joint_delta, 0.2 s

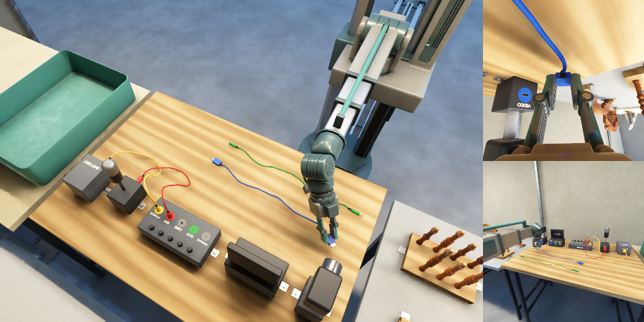R joints 0 89 95 94 29 -68 -59, 777 109 58, 34 46 -82, -80 60 0, 20. Torso joints 591. Base. Camera 1201 61 954, -49 -28 -83, -49 87 -1

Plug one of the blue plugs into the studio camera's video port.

R473514486486437555656480 B500500500
